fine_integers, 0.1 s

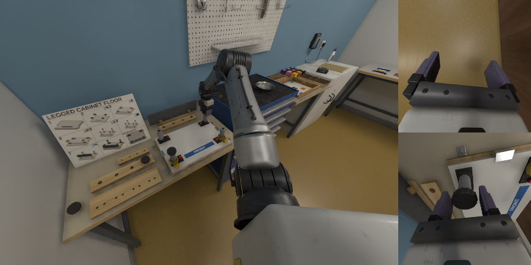R 189 -828 970, 0 0 -100, -62 79 0, 55. L 75 360 392, -31 43 -84, 93 31 -19, 94. Base. Head -85 44. Camera 167 -82 1491, 6 -72 -69, -100 -9 0
18901,-82803,96979,10269,-29676,53,5542,7480,35966,39186,-15697,-20629,-2201,9400,0,0,0,-14823,7678

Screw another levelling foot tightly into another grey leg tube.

18894,-82802,96990,17605,-26015,56,5542,7481,35967,39188,-15697,-20627,-2202,9400,-6,-7,-2,-14803,7690
